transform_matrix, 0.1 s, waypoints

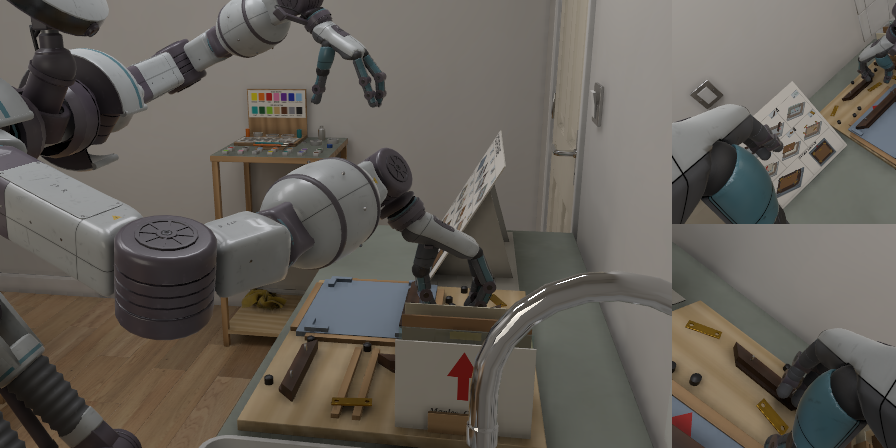R 815 25 82, 3 0 -100, 99 11 3, 45, tips 21 25 153, 30 90 154, 6 90 155. L 553 474 371, 0 0 -100, -97 25 0, 119, tips 21 14 152, 30 -130 154, 6 -130 154. Base. Camera 855 -1153 574, -19 94 -29, 98 19 -2
right matrix: -0.105 0.994 0.028 0.815 0.994 0.105 -0.001 0.025 -0.004 0.028 -1.000 0.082; gripper: 0.045; thumb: 0.021 0.025 0.153; index: 0.030 0.090 0.154; middle: 0.006 0.090 0.155
left matrix: -0.252 -0.968 0.004 0.553 -0.968 0.252 0.004 0.474 -0.005 -0.003 -1.000 0.371; gripper: 0.119; thumb: 0.021 0.014 0.152; index: 0.030 -0.130 0.154; middle: 0.006 -0.130 0.154
base: 0.000 0.000 0.000

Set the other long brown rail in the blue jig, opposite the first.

right matrix: -0.117 0.993 0.031 0.849 0.993 0.116 0.003 -0.020 -0.001 0.031 -1.000 0.084
left matrix: -0.252 -0.968 0.004 0.553 -0.968 0.252 0.004 0.475 -0.005 -0.002 -1.000 0.371
